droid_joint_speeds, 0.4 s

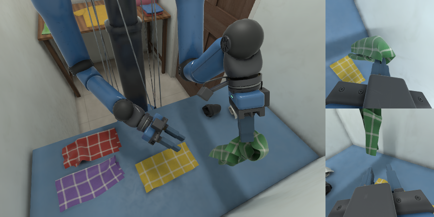R joints -24 -12 109 41 -33 -43, 488 50 928, 67 68 -30, 72 -70 1, 33. L joints -9 23 122 -9 -111 67, 591 170 1094, 56 6 -82, 75 -45 48, 2. Torso joints 692. Base. Camera 694 -95 1444, -57 22 -79, 33 94 2

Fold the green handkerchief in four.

[-0.20, -0.04, 0.02, -0.41, 0.26, 0.46, 0.64, -0.07, 0.03, -0.04, -0.07, -0.02, 0.60, 1.00, 0.000, 0.000, 0.000, 0.000]
